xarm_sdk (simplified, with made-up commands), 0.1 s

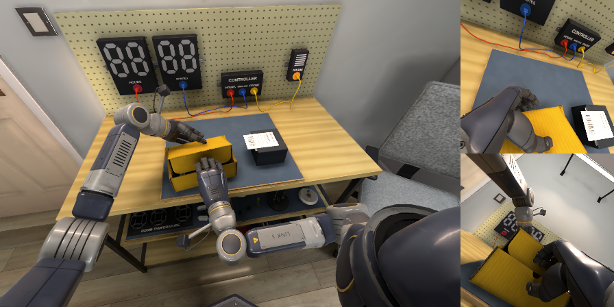R 482 -70 87, 85 -2 -52, 52 -1 85, 39, tips 15 20 125, 22 74 125, 4 74 125, -13 74 122, -28 76 109. L 620 -102 108, -33 -77 -54, -88 5 47, 67, tips 17 -5 124, 21 -87 125, 4 -87 125, -12 -87 121, -28 -89 109. Base. Head -20 46. Camera 109 -28 554, 66 -24 -72, -34 -94 0
right.set_servo_cartesian([482.1, -69.9, 87.5, 121.6, 0.0, 88.9])
right.set_gripper_position(347)
right.move_thumb(14.7, 20.1, 124.6)
right.move_index(21.7, 74.3, 125.5)
right.move_middle(3.7, 74.4, 125.3)
right.move_ring(-12.9, 74.3, 121.9)
right.move_little(-27.7, 76.1, 109.0)
left.set_servo_cartesian([620.1, -102.3, 108.5, 139.0, -44.2, -61.8])
left.set_gripper_position(595)
left.move_thumb(16.8, -4.8, 124.4)
left.move_index(21.0, -86.9, 125.2)
left.move_middle(3.9, -87.2, 125.0)
left.move_ring(-12.1, -86.8, 121.4)
left.move_little(-27.5, -88.7, 109.0)
base.move(0.0, 0.0, 0.0)
head.move(-19.8, 45.7)

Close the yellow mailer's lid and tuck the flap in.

right.set_servo_cartesian([477.7, -70.5, 82.5, 121.8, 0.0, 88.6])
right.set_gripper_position(349)
right.move_thumb(14.9, 20.1, 124.8)
right.move_index(21.1, 73.6, 125.6)
right.move_middle(3.8, 74.5, 125.5)
right.move_ring(-12.9, 74.4, 121.9)
right.move_little(-27.1, 76.4, 109.0)
left.set_servo_cartesian([618.4, -102.4, 97.5, 140.3, -42.3, -63.1])
left.set_gripper_position(574)
left.move_thumb(12.8, -8.0, 124.4)
left.move_index(21.0, -87.1, 125.2)
left.move_middle(3.9, -86.6, 125.1)
left.move_ring(-13.3, -84.7, 121.5)
left.move_little(-28.5, -87.2, 109.2)
base.move(0.0, -0.1, 0.0)
